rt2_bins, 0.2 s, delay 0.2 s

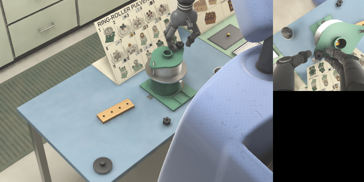R 726 -399 213, 0 0 -100, 41 91 0, 42, tips 0 -33 177, 15 32 178, -15 31 179. Base. Camera -312 582 1360, 57 -41 -71, -58 -82 1

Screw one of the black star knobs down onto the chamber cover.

0 129 127 128 128 128 200 185 128 128 128 128 128 128 128 128 128 128 128 128
